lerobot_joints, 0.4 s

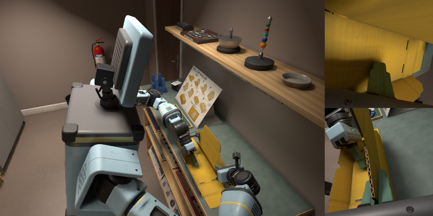R joints 75 50 -69 96 123 -55 -64, 477 -125 97, -2 85 -52, 100 0 -4, 3. L joints 80 33 -91 112 57 -43 84, 417 -21 16, 21 -65 -73, -8 -76 65, 0. Torso joints 488. Base. Camera 79 -664 848, 21 81 -55, 96 -27 -3
{"right_j1.pos": 74.5, "right_j2.pos": 50.1, "right_j3.pos": -69.4, "right_j4.pos": 95.8, "right_j5.pos": 122.8, "right_j6.pos": -55.0, "right_j7.pos": -64.2, "right_grip.pos": 2, "left_j1.pos": 80.0, "left_j2.pos": 33.3, "left_j3.pos": -90.5, "left_j4.pos": 112.4, "left_j5.pos": 57.1, "left_j6.pos": -42.6, "left_j7.pos": 84.1, "left_grip.pos": 0, "t1.pos": 487.7, "forward.pos": 0.0, "left.pos": 0.0, "turn_left.pos": 0.0}

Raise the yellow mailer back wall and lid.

{"right_j1.pos": 70.0, "right_j2.pos": 53.2, "right_j3.pos": -70.0, "right_j4.pos": 101.5, "right_j5.pos": 120.5, "right_j6.pos": -50.2, "right_j7.pos": -66.2, "right_grip.pos": 3, "left_j1.pos": 79.4, "left_j2.pos": 32.3, "left_j3.pos": -91.6, "left_j4.pos": 110.5, "left_j5.pos": 56.8, "left_j6.pos": -43.2, "left_j7.pos": 83.8, "left_grip.pos": 0, "t1.pos": 487.1, "forward.pos": 0.0, "left.pos": 0.1, "turn_left.pos": 0.0}
